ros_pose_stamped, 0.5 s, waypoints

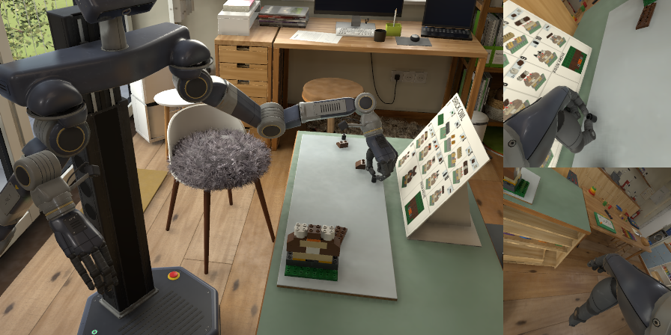R 335 -328 895, 0 0 -100, 100 1 0, 96, tips 15 -12 123, 21 106 124, 4 106 125, -13 107 122, -28 104 102. L 539 548 782, 0 0 -100, -93 37 0, 3, tips 18 -33 106, 18 -58 108, 6 -44 73, -10 -40 65, -21 -39 58. Base. Camera 1083 -692 1601, -56 65 -51, 76 65 0
right_pose: {position: {x: 0.3347, y: -0.3284, z: 0.8948}, orientation: {x: -0.704, y: -0.710, z: 0.001, w: 0.000}}
right_gripper: {position: 0.0960}
right_thumb: {thumb_x: 0.0150, thumb_y: -0.0120, thumb_z: 0.1231}
right_index: {index_x: 0.0211, index_y: 0.1056, index_z: 0.1242}
right_middle: {middle_x: 0.0040, middle_y: 0.1063, middle_z: 0.1253}
right_ring: {ring_x: -0.0125, ring_y: 0.1067, ring_z: 0.1216}
right_little: {little_x: -0.0281, little_y: 0.1044, little_z: 0.1022}
left_pose: {position: {x: 0.5388, y: 0.5483, z: 0.7820}, orientation: {x: -0.562, y: 0.827, z: 0.000, w: 0.000}}
left_gripper: {position: 0.0029}
left_thumb: {thumb_x: 0.0177, thumb_y: -0.0328, thumb_z: 0.1064}
left_index: {index_x: 0.0184, index_y: -0.0577, index_z: 0.1078}
left_middle: {middle_x: 0.0063, middle_y: -0.0436, middle_z: 0.0728}
left_ring: {ring_x: -0.0099, ring_y: -0.0401, ring_z: 0.0647}
left_little: {little_x: -0.0214, little_y: -0.0394, little_z: 0.0584}
base: {forward: 0.0000, left: 0.0000, turn_left: 0.000}

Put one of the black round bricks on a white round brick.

right_pose: {position: {x: 0.3347, y: -0.3282, z: 0.8949}, orientation: {x: -0.704, y: -0.710, z: 0.001, w: 0.001}}
left_pose: {position: {x: 0.5421, y: 0.4936, z: 0.8304}, orientation: {x: -0.602, y: 0.799, z: 0.001, w: 0.000}}
left_gripper: {position: 0.0000}
left_thumb: {thumb_x: 0.0178, thumb_y: -0.0391, thumb_z: 0.1034}
left_index: {index_x: 0.0194, index_y: -0.0517, index_z: 0.1058}
left_middle: {middle_x: 0.0063, middle_y: -0.0436, middle_z: 0.0678}
left_ring: {ring_x: -0.0099, ring_y: -0.0400, ring_z: 0.0607}
left_little: {little_x: -0.0210, little_y: -0.0394, little_z: 0.0550}
base: {forward: 0.0000, left: 0.0001, turn_left: 0.000}
